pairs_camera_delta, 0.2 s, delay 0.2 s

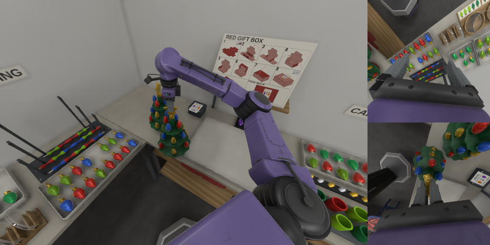R -62 -68 580, -3 69 72, 0 -72 69, 12. L -553 122 281, 1 70 72, -96 20 -19, 94. Base. Head -28 46. Camera 711, 0 -70 -72

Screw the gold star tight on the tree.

R: position x=+0 y=+4 z=+5 rotation rx=-0.6 ry=+44.2 rz=+45.5 grip=-12 | L: position x=+0 y=-1 z=+0 | base forward=+0 left=+0 turn_left=+0.0 | head pan=+0.0 tilt=-0.1
